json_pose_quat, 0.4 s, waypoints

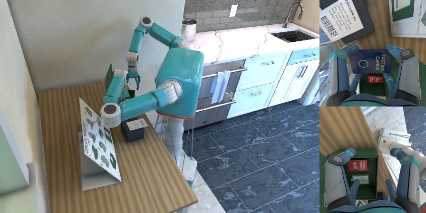R 347 -58 932, 0 0 -100, -83 56 0, 100, tips 0 -57 123, 57 0 123, 0 57 123, -57 0 124. L 324 215 951, -1 1 -100, 47 88 0, 83, tips 0 49 123, 47 0 123, 0 -47 123, -45 0 123. Base. Camera -99 1305 1870, 13 -78 -62, -97 -22 7
{"right": {"position": [0.347, -0.058, 0.932], "rotation": [0.001, 0.471, -0.882, -0.001], "gripper": 0.100, "thumb": [0.000, -0.057, 0.123], "index": [0.057, 0.000, 0.123], "middle": [0.000, 0.057, 0.123], "ring": [-0.057, 0.000, 0.124]}, "left": {"position": [0.324, 0.215, 0.951], "rotation": [0.005, -0.241, -0.970, -0.004], "gripper": 0.083, "thumb": [0.000, 0.049, 0.123], "index": [0.047, 0.000, 0.123], "middle": [0.000, -0.047, 0.123], "ring": [-0.045, 0.000, 0.123]}, "base": [0.000, 0.000, 0.000]}

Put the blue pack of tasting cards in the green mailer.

{"right": {"position": [0.346, -0.058, 0.933], "gripper": 0.101, "ring": [-0.058, 0.000, 0.123]}, "left": {"position": [0.383, 0.107, 0.893], "rotation": [0.004, -0.286, -0.958, 0.000], "gripper": 0.069, "thumb": [0.000, 0.038, 0.122], "index": [0.029, 0.000, 0.121], "middle": [0.002, -0.030, 0.121], "ring": [-0.028, 0.000, 0.120]}}
